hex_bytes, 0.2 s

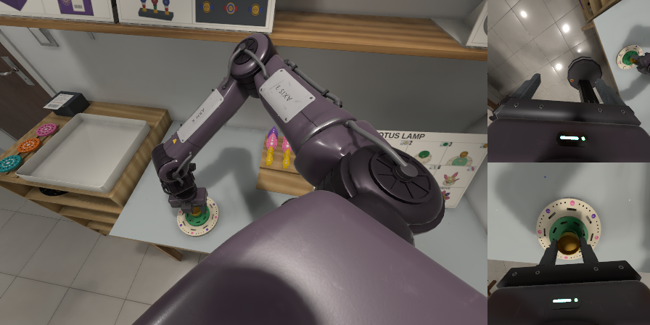R -172 646 266, 0 100 0, 100 0 4, 43. L -460 295 -8, 0 100 0, 71 0 71, 110. Base. Head -45 54. Camera 716, 0 81 59, 100 0 0

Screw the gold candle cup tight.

8008008007F77FFC25B3A800800800800800800000800800800800800
